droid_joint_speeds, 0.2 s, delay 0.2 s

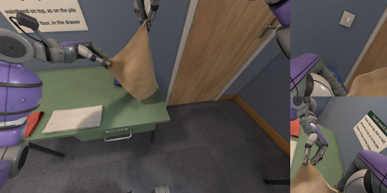R joints 132 38 -64 91 98 -80 -6, 546 -68 1167, 13 3 -99, 47 88 9, 0, tips 16 38 126, 19 51 126, 4 49 126, -12 47 122. L joints 73 33 -14 111 73 -77 54, 539 74 1057, -11 -82 -56, -99 13 0, 0, tips 15 -37 126, 21 -52 126, 5 -51 127, -13 -47 122. Torso joints 369. Base. Head -9 49. Camera 182 -12 1245, 65 -10 -75, -15 -99 0

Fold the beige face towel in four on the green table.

[0.02, 0.12, -0.09, 0.29, -0.30, 0.00, 0.81, 1.00, 0.000, 0.000, 0.000, 0.000, 0.000, 0.000, 0.000, 0.000, 0.000, 0.000, 0.000, 0.000, 0.24, 0.08, -0.13, 0.10, -0.14, -0.24, 0.15, 1.00, 0.000, 0.000, 0.000, 0.000, 0.000, 0.000, 0.000, 0.000, 0.000, 0.000, 0.000, 0.000, 0.000, 0.000, 0.000, 0.00, 0.00, 0.00]
